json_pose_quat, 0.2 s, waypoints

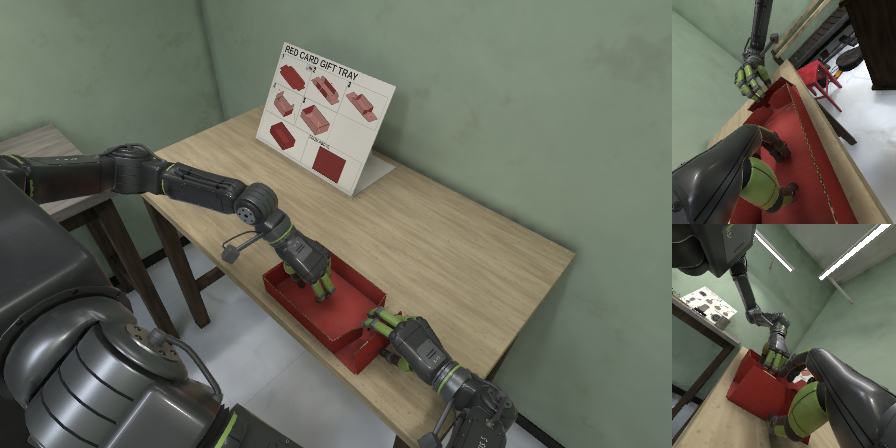R 401 -272 859, 13 78 -61, 10 60 79, 53, tips 15 12 124, 23 80 125, 6 81 125, -10 41 66, -21 39 60. L 420 -93 838, 15 -1 -99, -5 100 -2, 36, tips 15 -21 124, 24 -72 125, 6 -72 125, -10 -40 66, -21 -39 59. Base. Camera 36 -467 1538, 56 45 -69, 62 -78 0
{"right": {"position": [0.401, -0.272, 0.859], "rotation": [0.038, 0.074, 0.895, 0.438], "gripper": 0.053, "thumb": [0.015, 0.012, 0.124], "index": [0.023, 0.080, 0.125], "middle": [0.006, 0.081, 0.125], "ring": [-0.010, 0.041, 0.066], "little": [-0.021, 0.039, 0.060]}, "left": {"position": [0.420, -0.093, 0.838], "rotation": [0.077, -0.025, 0.997, -0.007], "gripper": 0.036, "thumb": [0.015, -0.021, 0.124], "index": [0.024, -0.072, 0.125], "middle": [0.006, -0.072, 0.125], "ring": [-0.010, -0.040, 0.066], "little": [-0.021, -0.039, 0.059]}, "base": [0.000, 0.000, 0.000]}

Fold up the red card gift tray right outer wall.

{"right": {"position": [0.403, -0.268, 0.872], "rotation": [0.039, 0.074, 0.869, 0.488], "gripper": 0.054, "little": [-0.021, 0.039, 0.059]}, "left": {"position": [0.419, -0.089, 0.822], "rotation": [0.076, -0.024, 0.997, 0.012], "gripper": 0.043, "index": [0.026, -0.086, 0.127], "middle": [0.006, -0.073, 0.125], "ring": [-0.011, -0.040, 0.066]}}
